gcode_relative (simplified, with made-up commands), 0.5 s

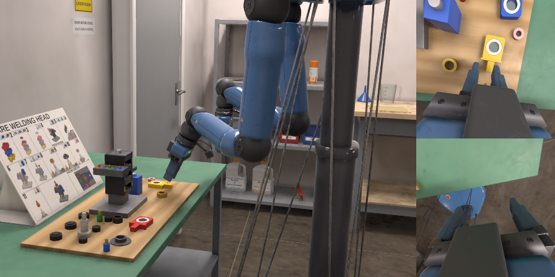R 292 -325 970, 0 0 -100, 0 -100 0, 94. L 413 -41 921, 41 -1 -91, -5 -100 -1, 28. Base. Camera -88 1485 1395, 23 -95 -21, -97 -24 3

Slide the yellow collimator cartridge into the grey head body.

T2 G91 G1 X1.0 Y-10.1 Z-6.7 A0.2 B-0.8 C-0.6 S28.0
